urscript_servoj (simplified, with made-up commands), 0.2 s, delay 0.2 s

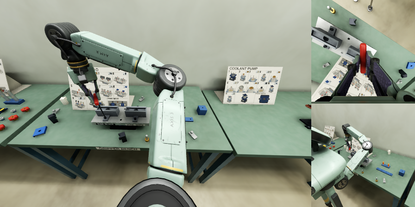R joints 12 111 -70 89 -68 109 -125, 623 298 240, 0 0 -100, -50 87 0, 15. Torso joints 620. Base. Head 1 41. Camera 240 2 538, 76 2 -65, 2 -100 0
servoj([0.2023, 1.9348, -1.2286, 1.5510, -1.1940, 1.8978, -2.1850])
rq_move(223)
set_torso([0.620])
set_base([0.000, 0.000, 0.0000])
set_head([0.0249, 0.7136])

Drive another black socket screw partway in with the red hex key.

servoj([0.2069, 1.9224, -1.2371, 1.5687, -1.2020, 1.8851, -2.1793])
rq_move(255)
